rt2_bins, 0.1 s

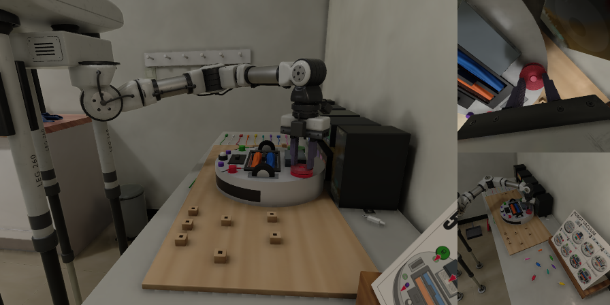R 812 -36 116, 0 0 -100, 84 -54 0, 34. Base. Camera 720 -696 339, -15 95 -29, 99 15 -2

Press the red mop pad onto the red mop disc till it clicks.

0 128 128 124 128 128 128 175 128 128 128
